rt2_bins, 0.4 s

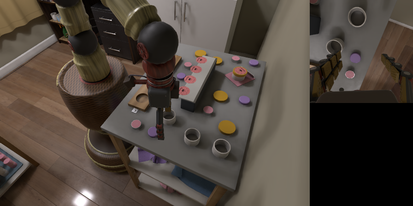R 430 -399 118, -1 0 -100, -2 -100 0, 97. Base. Camera 476 -729 601, -12 64 -76, 99 10 -7

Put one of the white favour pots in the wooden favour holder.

0 186 132 121 129 127 125 124 128 128 128
